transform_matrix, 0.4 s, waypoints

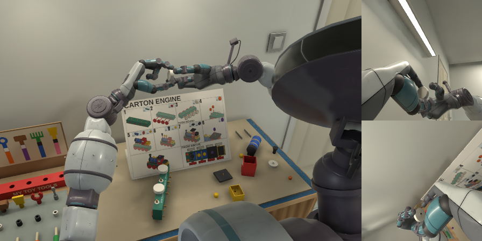R 782 44 398, 1 99 16, 64 11 -76, 34, tips 21 21 153, 21 95 155, 9 55 88. L 786 65 402, -3 -99 -13, -56 13 -82, 19, tips 22 -30 153, 23 -83 155, 9 -56 79. Base. Camera -66 326 822, 78 -28 -56, -33 -94 2
right matrix: 0.764 0.645 0.014 0.782 -0.113 0.113 0.987 0.044 0.635 -0.756 0.159 0.398; gripper: 0.034; thumb: 0.021 0.021 0.153; index: 0.021 0.095 0.155; middle: 0.009 0.055 0.088
left matrix: -0.826 -0.562 -0.034 0.786 -0.048 0.129 -0.990 0.065 0.561 -0.817 -0.134 0.402; gripper: 0.019; thumb: 0.022 -0.030 0.153; index: 0.023 -0.083 0.155; middle: 0.009 -0.056 0.079
base: 0.000 0.000 0.000

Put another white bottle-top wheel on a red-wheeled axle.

right matrix: 0.764 0.645 0.014 0.782 -0.113 0.113 0.987 0.042 0.635 -0.756 0.159 0.397; thumb: 0.022 0.021 0.153; middle: 0.009 0.054 0.092
left matrix: -0.826 -0.562 -0.034 0.785 -0.051 0.134 -0.990 0.067 0.561 -0.816 -0.140 0.401; gripper: 0.004; thumb: 0.022 -0.039 0.152; index: 0.024 -0.077 0.153; middle: 0.009 -0.055 0.079
